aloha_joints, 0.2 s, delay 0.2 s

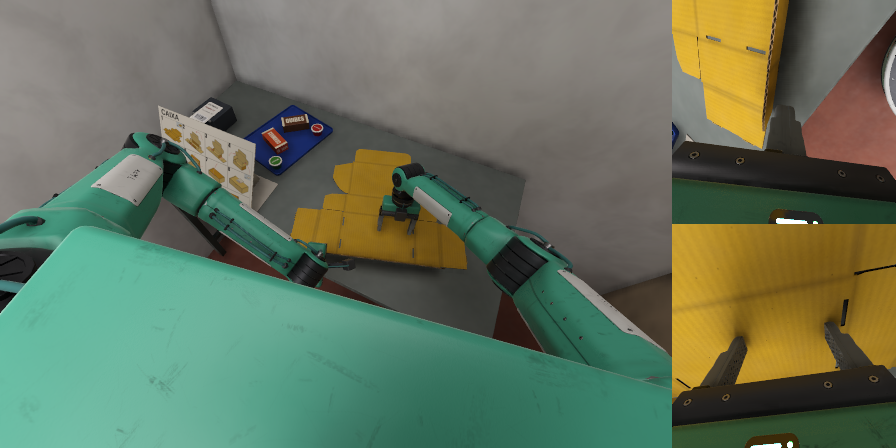R joints 49 5 -72 48 60 -85 33, 587 -51 17, -27 -3 -96, 13 -99 0, 89. L joints 59 33 -122 116 12 -76 30, 398 148 59, 48 6 -88, -87 -12 -48, 0. Torso joints 843. Base. Camera 115 19 817, 47 13 -87, 27 -96 0
[1.033, 0.581, -2.136, 2.027, 0.209, -1.335, 0.529, 0.00, 0.851, 0.090, -1.253, 0.833, 1.039, -1.486, 0.576, 0.81, 0.843, 0.000, 0.000, 0.000]

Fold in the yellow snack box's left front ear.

[1.077, 0.566, -2.130, 1.859, 0.341, -1.138, 0.446, 0.00, 0.840, 0.079, -1.254, 0.796, 1.044, -1.469, 0.549, 0.81, 0.842, 0.000, 0.000, 0.000]
